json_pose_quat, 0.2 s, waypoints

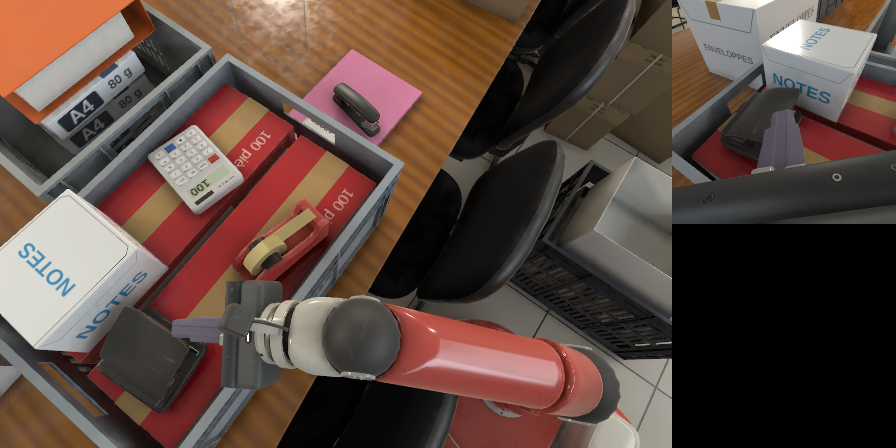R 618 333 322, 77 51 -38, 60 -78 19, 0. Camera 454 265 808, 20 -29 -94, -79 -61 2
{"arm": {"position": [0.618, 0.333, 0.322], "rotation": [0.103, -0.769, -0.318, -0.545], "gripper": 0.000}}

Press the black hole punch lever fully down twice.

{"arm": {"position": [0.621, 0.335, 0.321], "rotation": [0.105, -0.769, -0.317, -0.545]}}
